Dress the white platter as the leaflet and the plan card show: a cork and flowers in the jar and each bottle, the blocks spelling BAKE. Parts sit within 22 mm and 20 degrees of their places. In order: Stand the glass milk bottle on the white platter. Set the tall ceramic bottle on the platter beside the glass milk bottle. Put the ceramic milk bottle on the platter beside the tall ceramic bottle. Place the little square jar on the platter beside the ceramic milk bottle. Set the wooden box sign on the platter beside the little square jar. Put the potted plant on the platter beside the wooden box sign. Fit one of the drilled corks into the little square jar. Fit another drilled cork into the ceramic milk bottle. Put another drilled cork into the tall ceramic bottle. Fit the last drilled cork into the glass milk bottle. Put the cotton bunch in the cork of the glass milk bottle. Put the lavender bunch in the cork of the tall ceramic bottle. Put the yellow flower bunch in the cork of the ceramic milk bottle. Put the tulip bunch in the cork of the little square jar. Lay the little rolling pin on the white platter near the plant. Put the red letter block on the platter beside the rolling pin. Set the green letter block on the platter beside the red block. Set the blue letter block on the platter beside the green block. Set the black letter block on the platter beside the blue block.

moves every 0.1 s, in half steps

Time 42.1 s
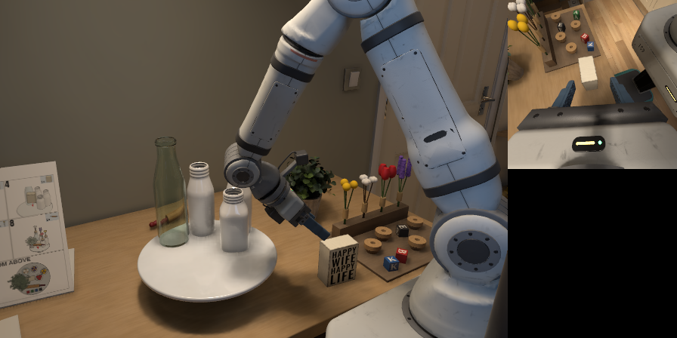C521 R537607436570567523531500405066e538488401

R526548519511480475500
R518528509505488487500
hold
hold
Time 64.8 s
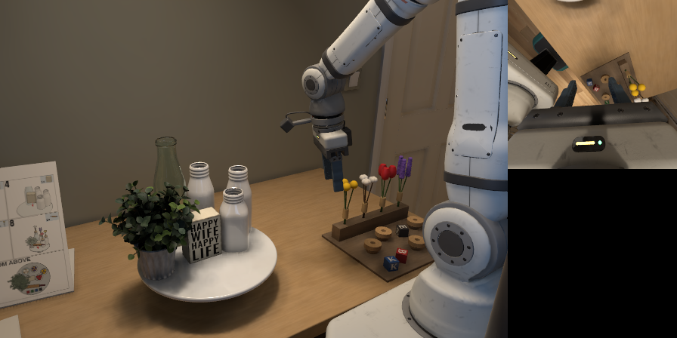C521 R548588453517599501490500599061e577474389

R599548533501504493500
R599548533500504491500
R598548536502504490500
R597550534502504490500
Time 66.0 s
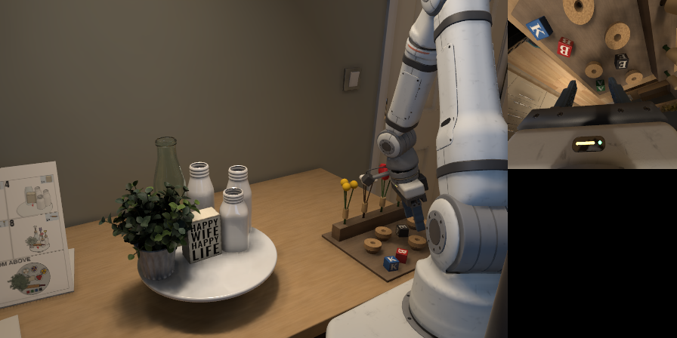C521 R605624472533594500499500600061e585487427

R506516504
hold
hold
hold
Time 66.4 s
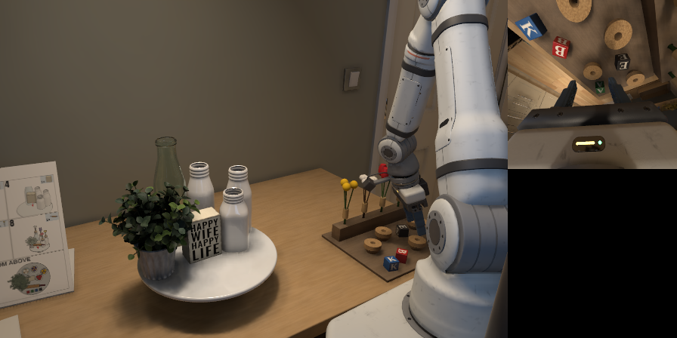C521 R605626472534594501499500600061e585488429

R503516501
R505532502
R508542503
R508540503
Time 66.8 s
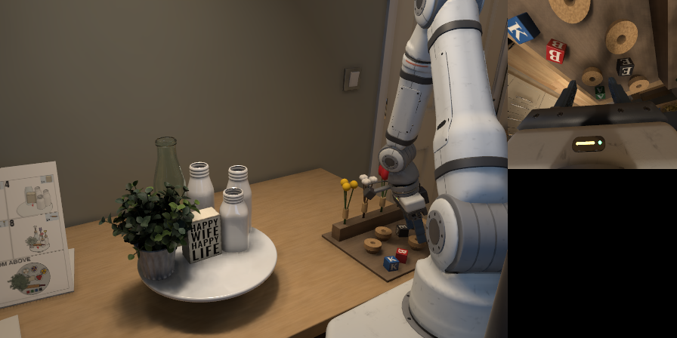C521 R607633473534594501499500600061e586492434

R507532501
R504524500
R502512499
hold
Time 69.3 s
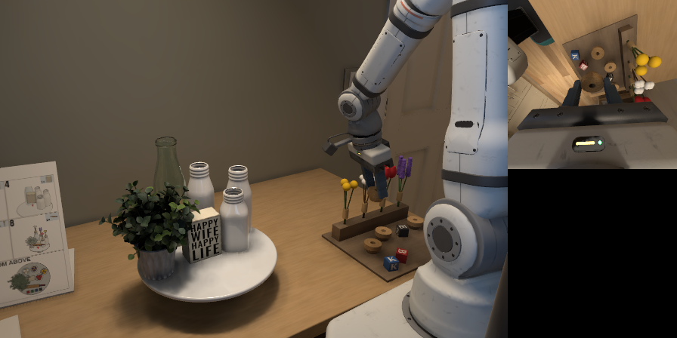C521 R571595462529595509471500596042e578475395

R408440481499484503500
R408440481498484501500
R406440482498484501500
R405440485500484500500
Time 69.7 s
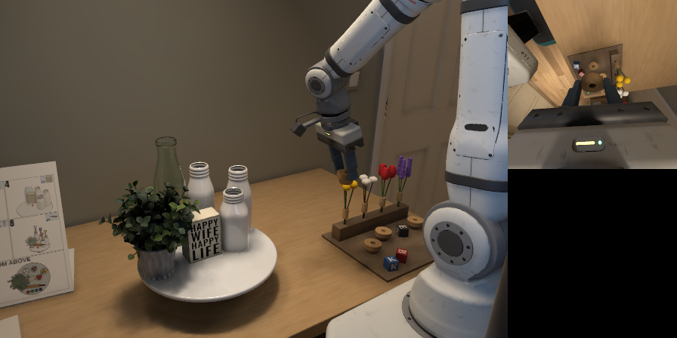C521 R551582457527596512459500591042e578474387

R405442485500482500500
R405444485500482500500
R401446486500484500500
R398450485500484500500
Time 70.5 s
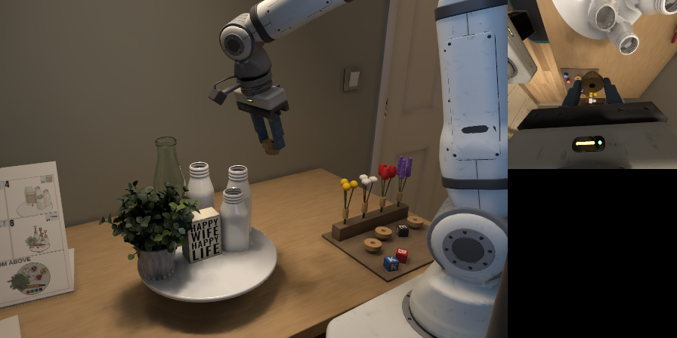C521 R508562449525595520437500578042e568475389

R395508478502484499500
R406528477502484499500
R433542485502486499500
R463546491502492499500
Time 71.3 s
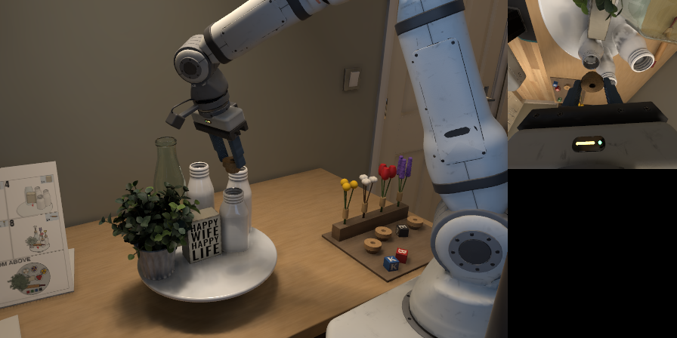C521 R490571445523594525428499570042e553480393

hold
hold
R500520500
R500542500501500497500
R500552500
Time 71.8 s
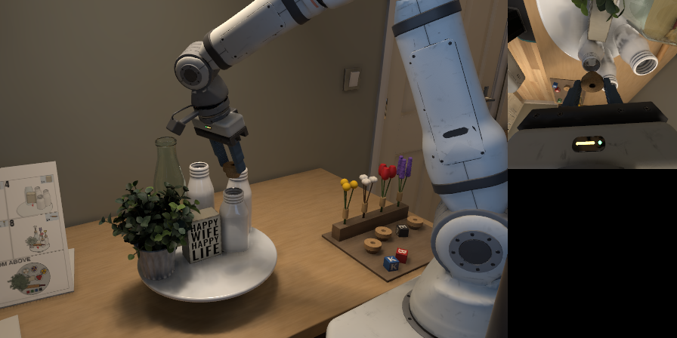C521 R490576445524594525428500570042e551481394

R499550498
R499538498
R500528500
R500522500
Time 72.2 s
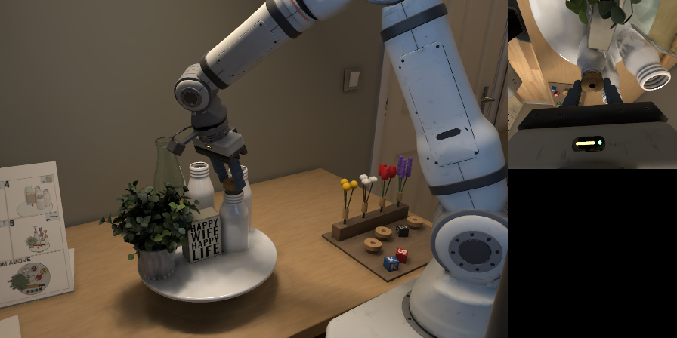C521 R490584445524594525428500570042e547482395

R502520499
R500512500
R500504500
hold
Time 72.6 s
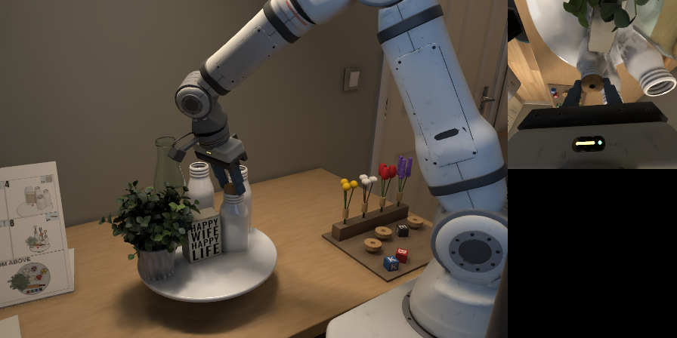C521 R490587445524594525428500570041e546483396

hold
R500500500
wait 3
R500500500500500500511
hold
hold
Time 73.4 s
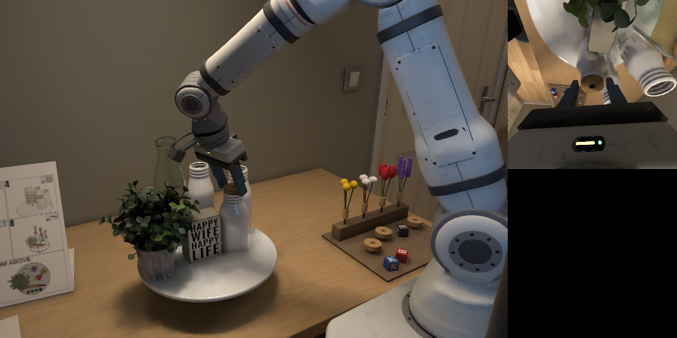C521 R490587445524594525428500570052e546483396

hold
R499492498
R496472495
R496452495499498503508
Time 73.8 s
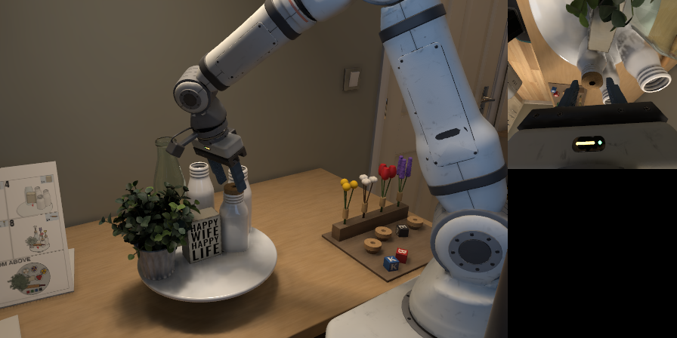C521 R489583444524594525428500569052e547482395

R504442498497492503500
R520440506494482505500
R550444517490474507500
R575452525488470508500
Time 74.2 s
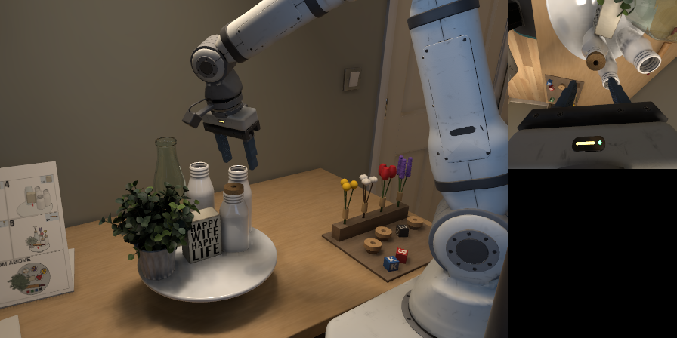C521 R496571447516596523419500558060e558478392

R590466529488468508500
R595480529489468505500
R598492530489468505500
R600500531490466502500
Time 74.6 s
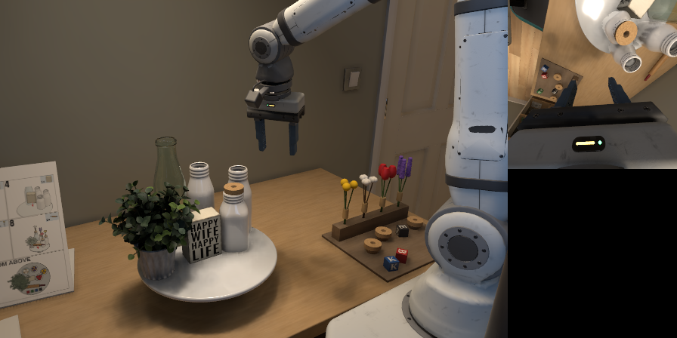C521 R517567453506598517407499537060e575474385

R601506533492466502500
R598512532492466502500
R598516532494466501500
R601520533495468498500
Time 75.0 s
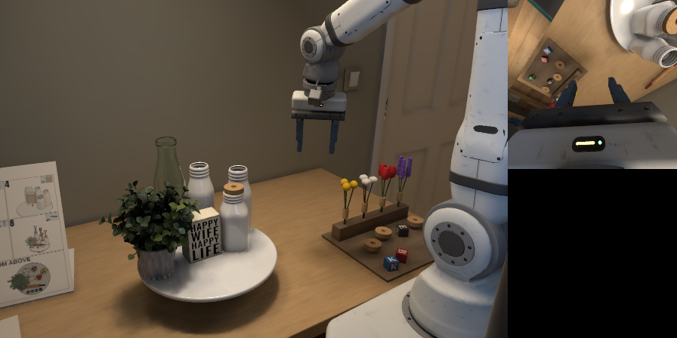C521 R538570460500599513401499512060e582474381

R599524533497468497500
R597526534497466499500
R597528534497466499500
R597530534499468498500
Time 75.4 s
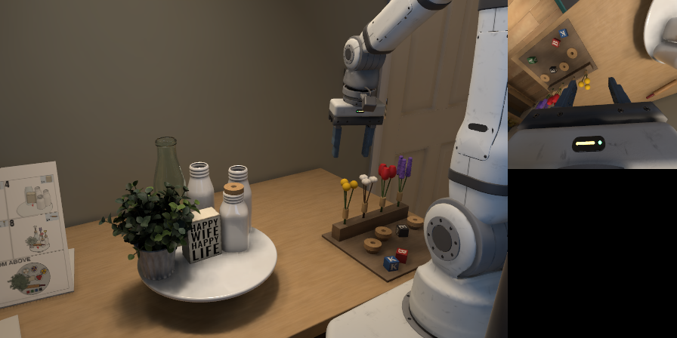C521 R559576467497599511401499488060e583474382

R596534535501468497500
R593536539501466497500
R593540539502466499500
R591542540504468500500
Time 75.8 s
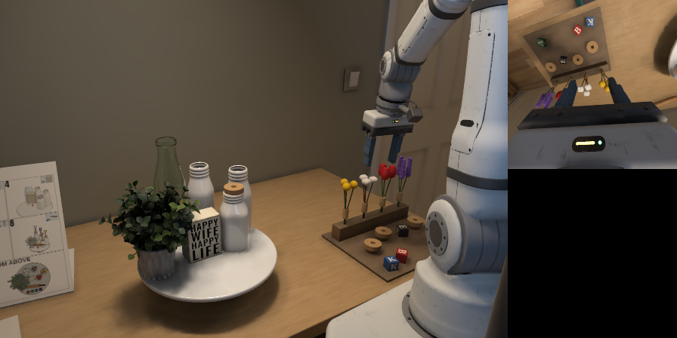C521 R579584475494599511407499464060e584474390

R589544540506468499500
R586548539506466499500
R585552540505466502500
R584554543506468504500
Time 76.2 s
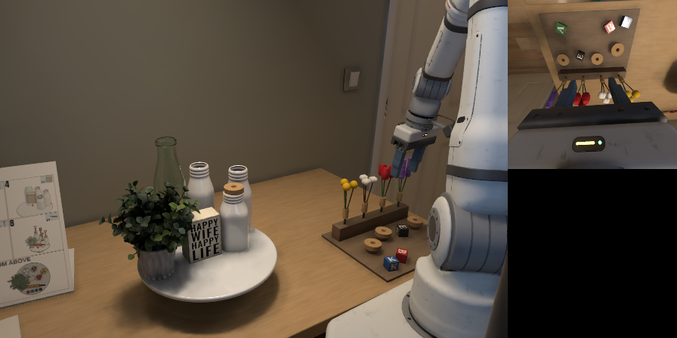C521 R598594483489599513418499442060e589477403

R581558542509468505500
R574564541509468505500
R568570541510468507500
R559578541509468509500
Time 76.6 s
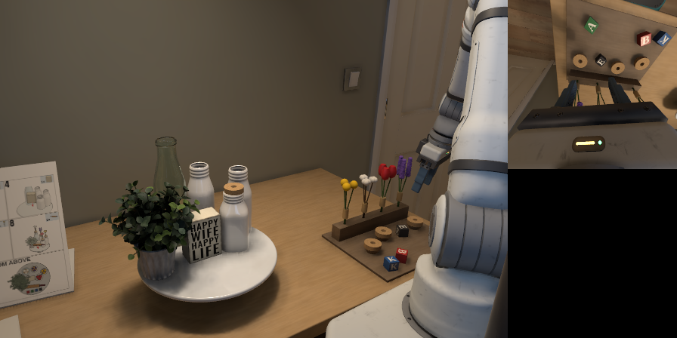C521 R613608492481597516434500425060e600484419

R545584536510468511500
R529584530509470509500
R511570519508478507500
R501548511504486505500
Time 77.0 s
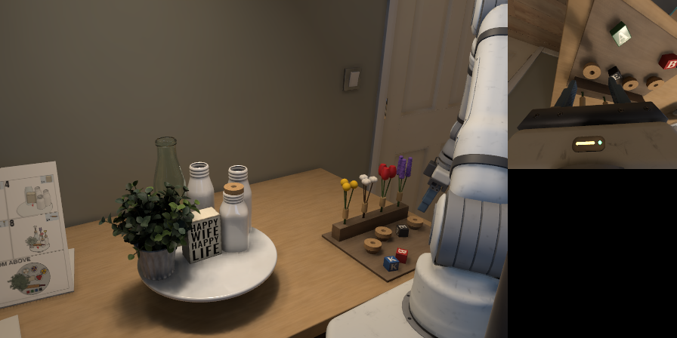C521 R619624498471594517450500413060e611496434

R497522503
R498506501
hold
hold
hold
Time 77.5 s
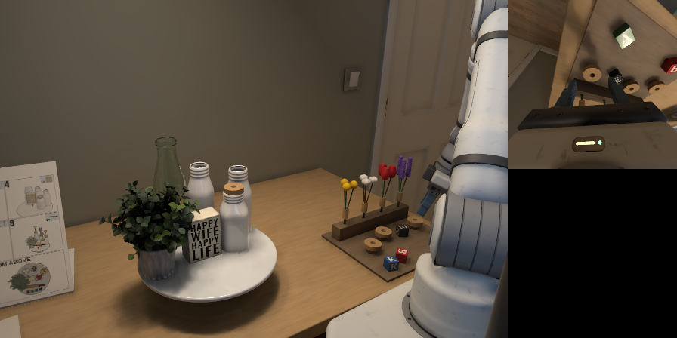C521 R619626498471594517451500413060e612498436

R495514504
R490532507
R488542508
R490540507
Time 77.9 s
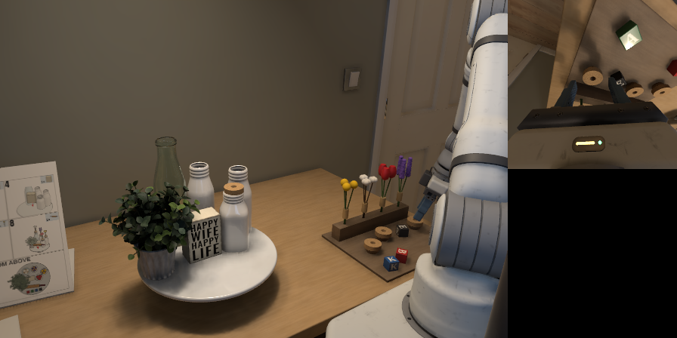C521 R617631499471594516451500413060e613501440

R491532504
R495524503
R496512502
hold
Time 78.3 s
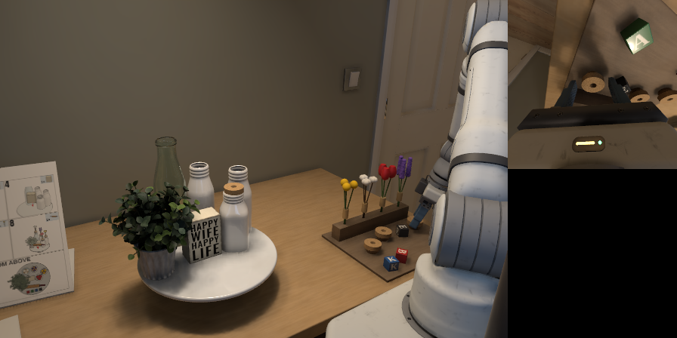C521 R616637500471594517451500413060e613504443

hold
hold
R502500499500500500475
hold
hold
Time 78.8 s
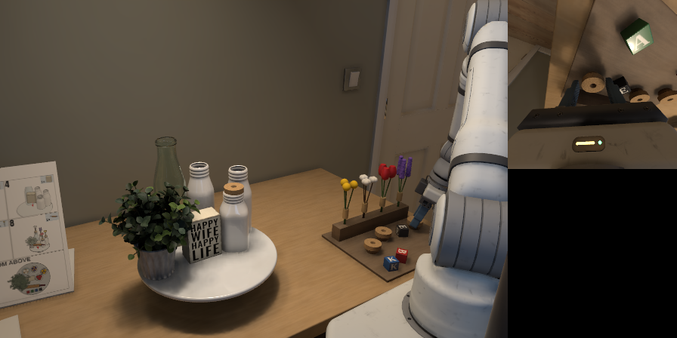C521 R616637500471594517451500413045e613504443

hold
hold
hold
R500488500
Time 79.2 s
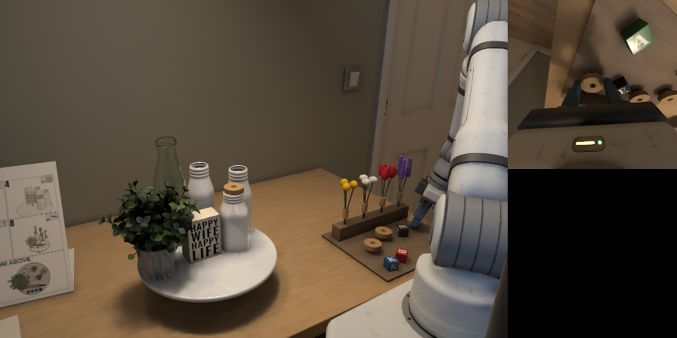C521 R616637500471594517451500413043e613504443

R500468500
R494446492
R487432477498500496500
R475424461497500493500
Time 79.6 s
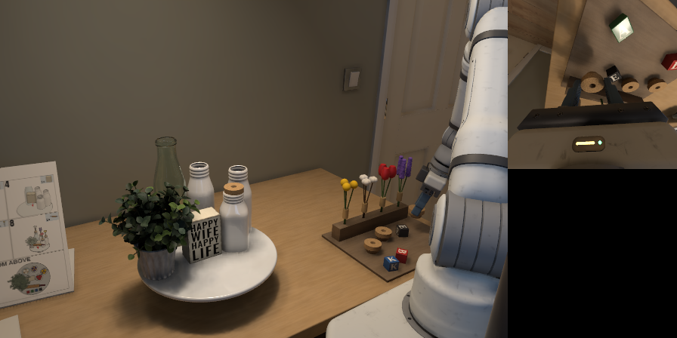C521 R614625497472595516451501413043e610497437

R460422448494500492500
R447422443494500492500
R438426443494500492500
R431428446495498494500
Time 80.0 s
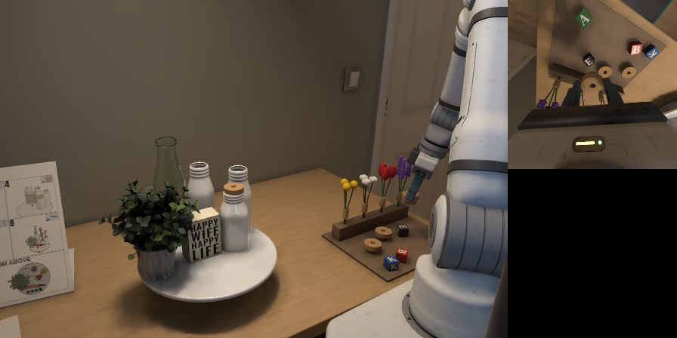C521 R602608485479597513451501413043e598484420

R426430450496498495500
R423434456496500495500
R420436460
R416436462497500499500
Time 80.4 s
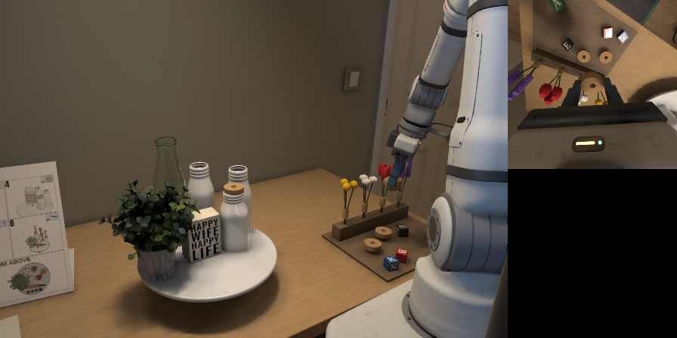C521 R585594475482598511451501413043e588477402

R413436465497500499500
R409438469499500498500
R406440473
R405442476
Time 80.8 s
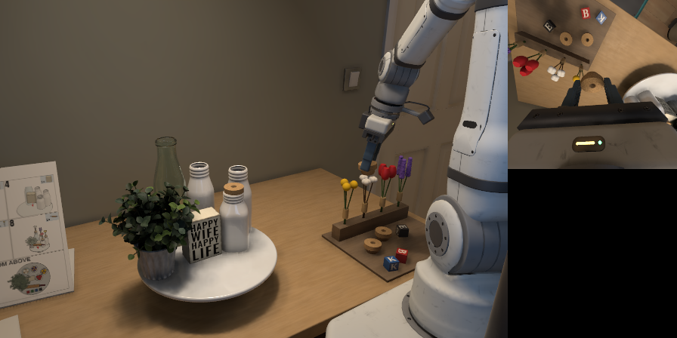C521 R566581469484598511451501413043e584474386

R404444478
R401448482
R398448485500498504500
R396450489
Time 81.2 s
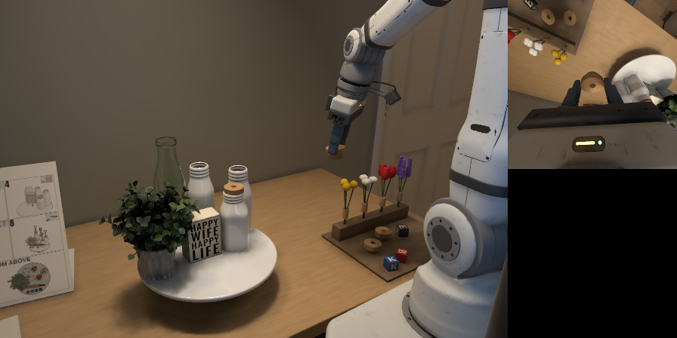C521 R545570464483598511451501413043e583473379

R394454490501500506500
R390460491503500507500
R389462494503500507500
R388468497503500507500
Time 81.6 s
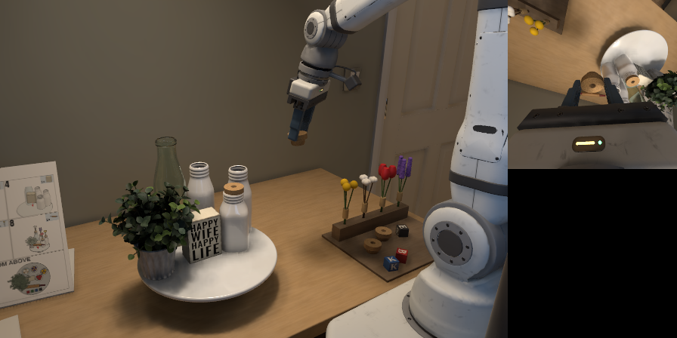C521 R522561462480597513451501413043e582474381

R385474498502500508500
R384488501502500510500
R383502504505498511500
R402520503505498511500
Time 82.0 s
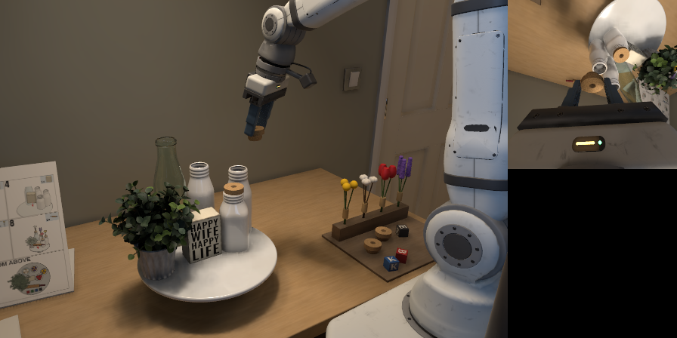C521 R499559462474595516451501413043e575474388

R433534502503500507500
R464532503503500505500
R486518502
hold
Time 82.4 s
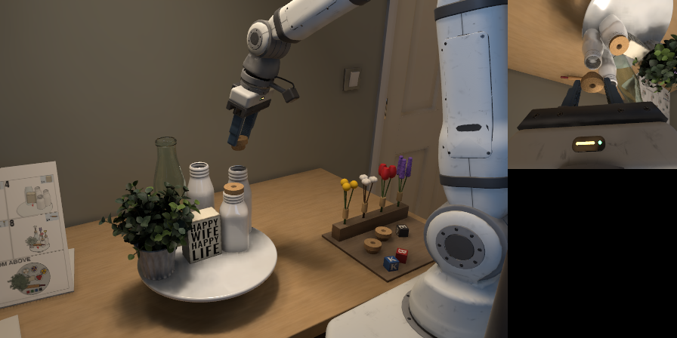C521 R492565463471594517451501413043e570476392

hold
hold
hold
R499522498
R500542496497500499500
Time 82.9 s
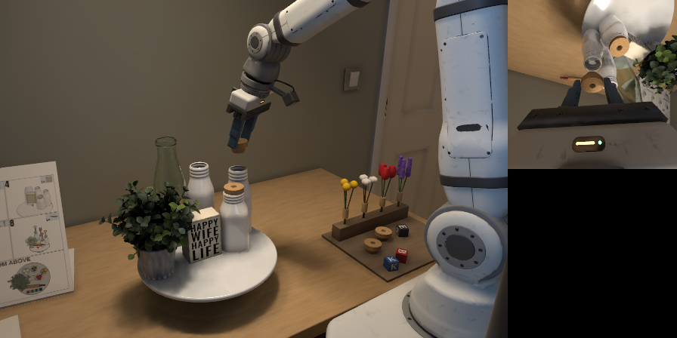C521 R492568463471594517451500413043e569476392

R501552497
R500548500
R502538499
R501528497
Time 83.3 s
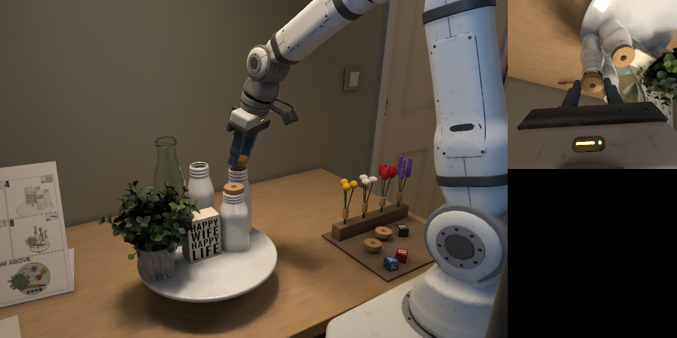C521 R492577462471595516451500413043e566477396

R500522500
R500520500
R500514500
hold
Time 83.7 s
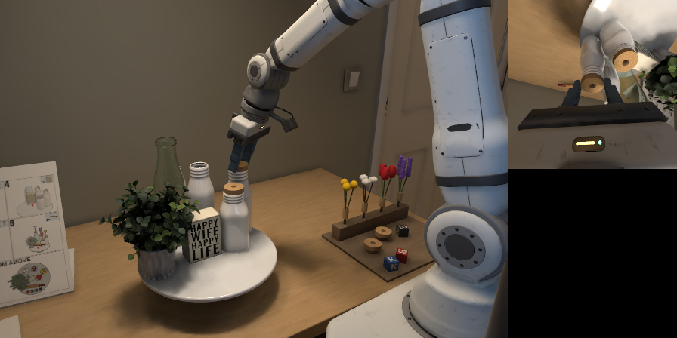C521 R492580462471594516451500413043e565477397

hold
hold
R500500500500500500500
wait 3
R500500500500500500510
R500500500500500500509
hold
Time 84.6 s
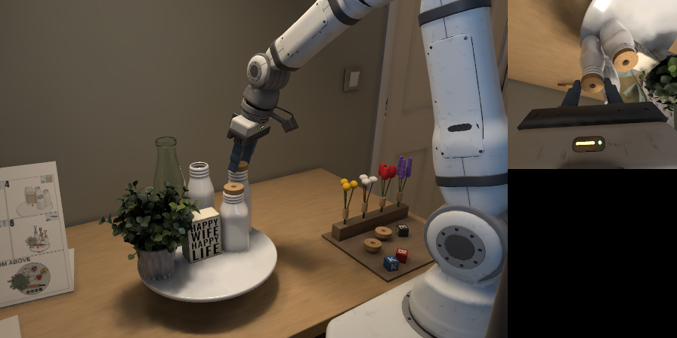C521 R492580462471594516451500413048e565477397

hold
R502492499
R505470497
R515452493500500500508
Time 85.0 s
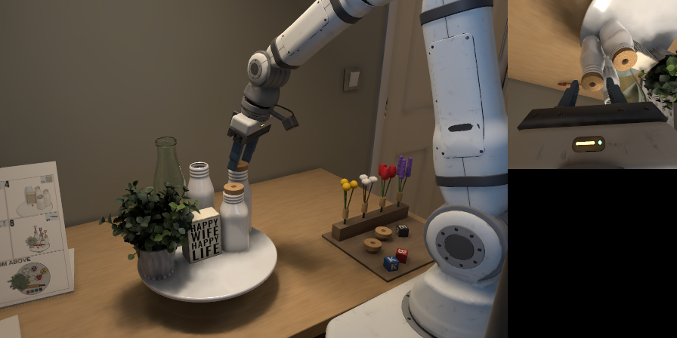C521 R492578462471594516451500413052e566477396

R528444494499498498500
R547450496498496496500
R572468500497496495500
R595488500496496495500
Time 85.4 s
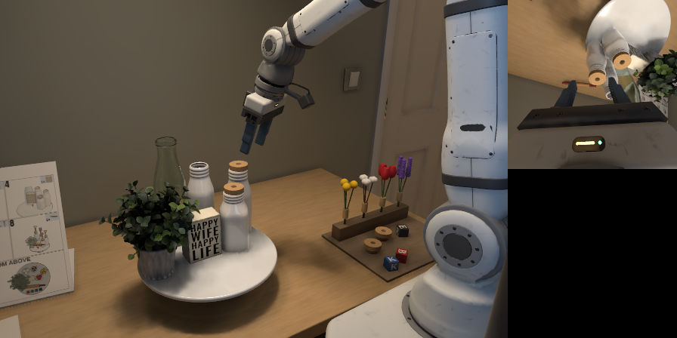C521 R502568461473595514453500412060e574475389

R604508501497494497500
R607522499498494496500
R607532497500494496500
R604538496500494496500
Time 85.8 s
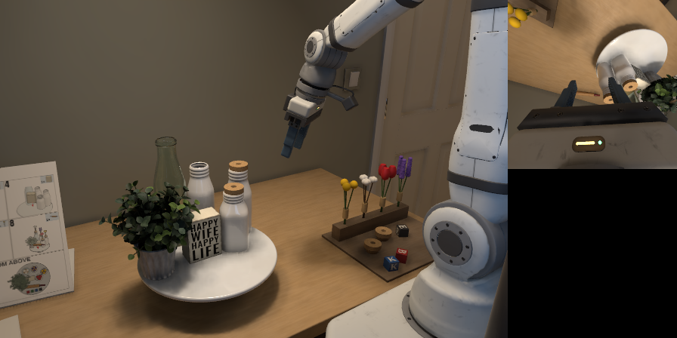C521 R525572461474596512457500410060e581474382

R601544495498494496500
R599550494498494496500
R597554495499494498500
R593558497502492499500
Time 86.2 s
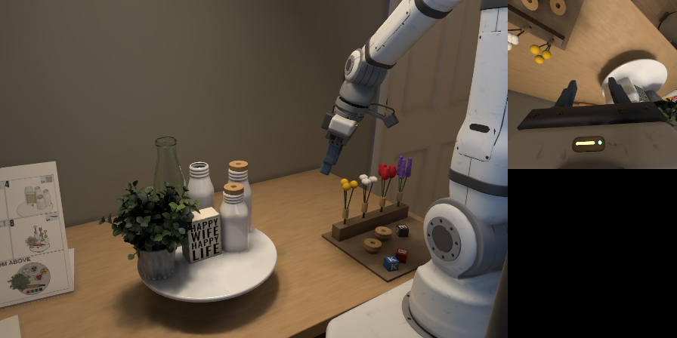C521 R546582460474596510461499408060e583474381

R590564500502492499500
R586570504500492500500
R582574511500492500500
R577578515501494502500
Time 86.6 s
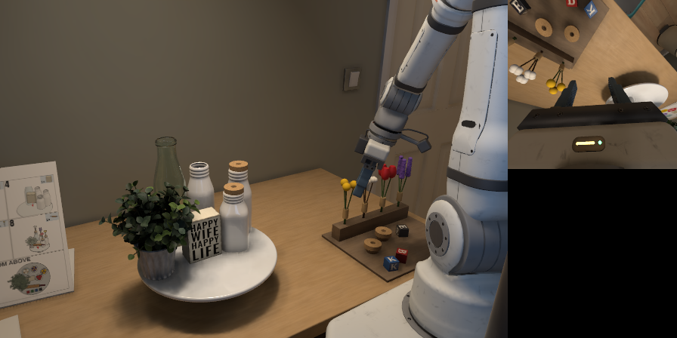C521 R564596461473596509467499406060e584474390

R573582519502494504500
R566586523503492503500
R554590526503492503500
R537588523502492504500
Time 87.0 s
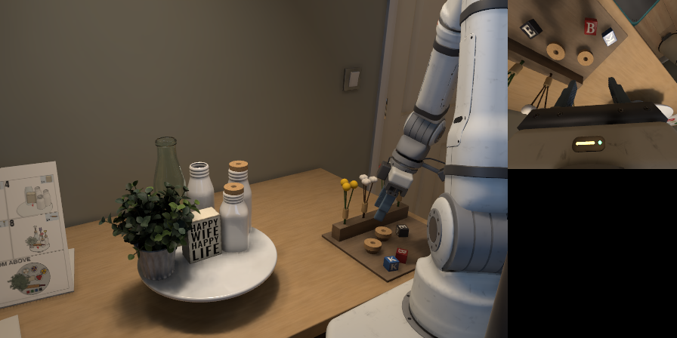C521 R578614466469595509472500404060e589480412

R520576515501494502500
R506554508501496502500
R501524502
R500506500
